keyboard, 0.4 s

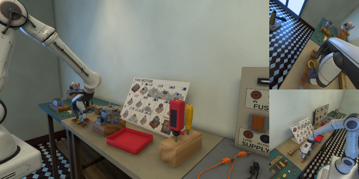R -335 343 918, -2 100 2, -69 -3 73, 20, tips 24 37 155, 24 96 156, 8 62 105, -14 57 94, -30 55 85. Base. Camera 366, 0 17 99, 100 1 0

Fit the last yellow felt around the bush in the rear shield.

> f9
